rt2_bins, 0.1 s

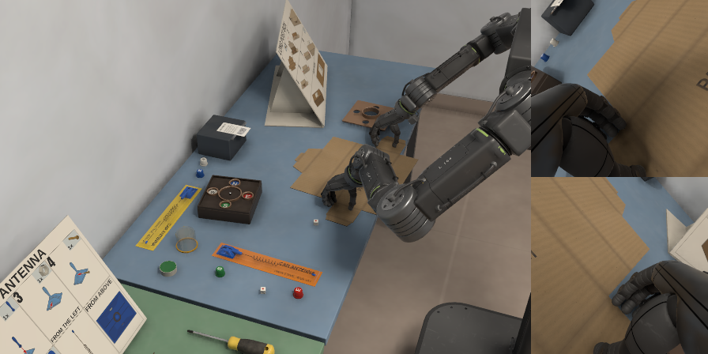R 436 -250 794, -7 0 -100, 100 6 -7, 40, tips 13 13 104, 18 65 105, 3 66 105, -10 66 102, -23 68 92. L 472 76 795, -6 2 -100, -96 28 7, 40, tips 13 -13 105, 17 -66 105, 4 -66 105, -10 -66 102, -23 -68 92. Base. Camera 100 1429 1920, 32 -74 -60, -92 -38 -3

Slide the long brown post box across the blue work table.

0 128 128 128 128 128 129 127 128 128 128 127 129 128 128 128 128 128 128 128 128 128 128 127 128 128 128 128 128 127 128 128 128 129 128 128 128 128 128 128 128 128 128 128 128 128 128 128
